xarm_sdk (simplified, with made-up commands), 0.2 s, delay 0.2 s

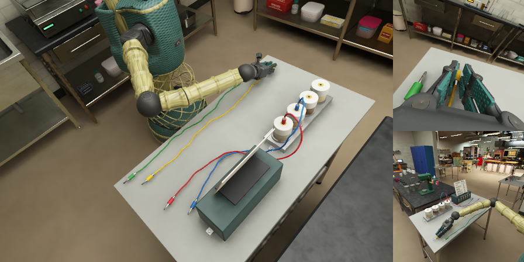R 796 10 30, 24 86 -45, 96 -27 0, 14. Camera 1136 -1063 968, -41 45 -79, 85 51 -15
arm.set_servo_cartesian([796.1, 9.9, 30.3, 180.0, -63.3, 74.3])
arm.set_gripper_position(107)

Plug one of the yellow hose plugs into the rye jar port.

arm.set_servo_cartesian([803.0, 11.1, 76.6, 171.3, -54.6, 87.6])
arm.set_gripper_position(0)
